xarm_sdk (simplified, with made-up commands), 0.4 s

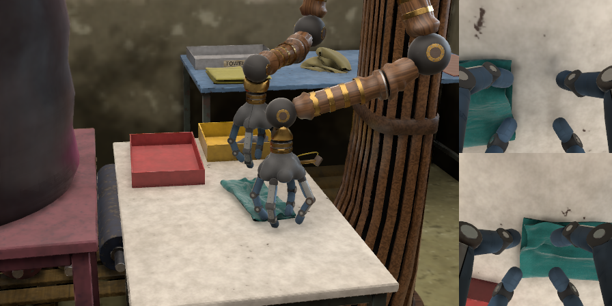R 358 153 92, 0 0 -100, 41 91 0, 59, tips 0 -39 179, 39 0 179, 0 39 179, -39 0 179. L 314 425 28, -3 13 -99, -86 50 9, 78, tips 0 48 179, 50 0 179, 1 -49 179, -48 0 179. Base. Camera 603 2006 808, -8 -93 -35, -100 9 1
right.set_servo_cartesian([358.4, 152.7, 91.9, -179.9, 0.0, 155.8])
right.set_gripper_position(255)
right.move_thumb(0.0, -38.8, 178.6)
right.move_index(38.9, 0.1, 178.7)
right.move_middle(0.1, 39.3, 178.6)
right.move_ring(-39.2, -0.2, 178.8)
left.set_servo_cartesian([314.2, 424.6, 27.7, 174.9, 5.6, -120.6])
left.set_gripper_position(340)
left.move_thumb(0.0, 48.5, 178.8)
left.move_index(50.4, 0.0, 178.8)
left.move_middle(1.0, -49.4, 178.9)
left.move_ring(-48.2, -0.2, 178.9)
base.move(0.0, 0.0, 0.0)

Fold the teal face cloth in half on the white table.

right.set_servo_cartesian([358.3, 152.8, 91.9, -179.9, 0.0, 155.8])
right.set_gripper_position(256)
right.move_thumb(0.0, -38.7, 178.4)
right.move_index(39.1, 0.0, 178.6)
right.move_middle(0.1, 38.8, 178.6)
right.move_ring(-38.6, -0.2, 178.8)
left.set_servo_cartesian([316.0, 428.7, 28.8, 174.7, 6.0, -120.1])
left.set_gripper_position(425)
left.move_thumb(0.0, 55.2, 178.8)
left.move_index(63.2, -0.1, 179.8)
left.move_middle(-1.0, -62.2, 179.0)
left.move_ring(-54.9, -0.2, 178.9)
base.move(0.1, 0.0, 0.0)
